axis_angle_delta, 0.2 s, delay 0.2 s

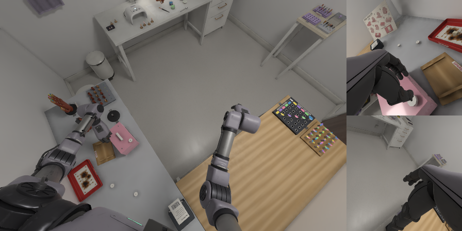R 597 -185 315, 0 0 -100, 100 0 0, 96, tips 15 -12 123, 26 105 124, 5 106 125, -16 106 122, -40 102 103. L 229 505 161, 0 1 -100, 65 76 1, 33, tips 15 -22 124, 23 -70 125, 5 -71 125, -11 -40 65, -27 -37 58. Base. Camera 212 21 1052, 34 14 -93, 38 -93 0

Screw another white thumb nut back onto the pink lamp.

right position: 0.0 0.0 0.0; rotation: -0.83 -0.49 -0.26 0.1
left position: -9.5 -5.1 -2.5; rotation: -0.02 -0.01 1.00 19.1; gripper: 3.3; thumb: 0.0 0.0 0.0; index: 0.0 0.0 0.0; middle: 0.0 0.0 0.0; ring: 0.0 0.0 0.1; little: 0.0 0.0 0.1
